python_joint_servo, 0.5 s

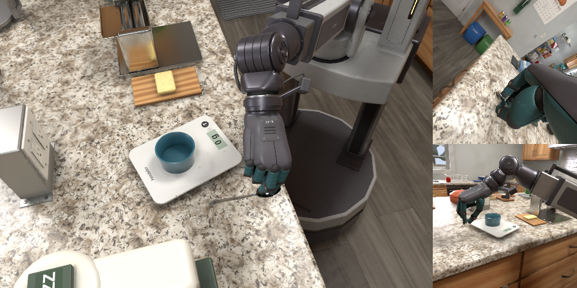R joints -2 111 40 23 -69 -43, 653 102 1035, 24 -1 -97, 72 67 17, 0, tips 15 40 122, 23 58 122, 6 53 123, -8 29 64, -17 31 56. Torso joints 525. Camera 989 239 1623, -50 -36 -79, -53 85 -5
arm.servo_j([-0.037, 1.940, 0.040, 0.406, -1.205, -0.755])
arm.gripper.move(0.000)
arm.move_thumb(0.015, 0.040, 0.122)
arm.move_index(0.023, 0.058, 0.122)
arm.move_middle(0.006, 0.053, 0.123)
arm.move_ring(-0.008, 0.029, 0.064)
arm.move_little(-0.017, 0.031, 0.056)
torso.move(0.525)

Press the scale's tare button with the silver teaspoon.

arm.servo_j([-0.149, 1.781, 0.036, 0.230, -0.955, -0.892])
arm.move_thumb(0.017, 0.055, 0.116)
arm.move_index(0.022, 0.052, 0.120)
arm.move_middle(0.005, 0.044, 0.118)
arm.move_ring(-0.008, 0.029, 0.062)
arm.move_little(-0.016, 0.031, 0.057)
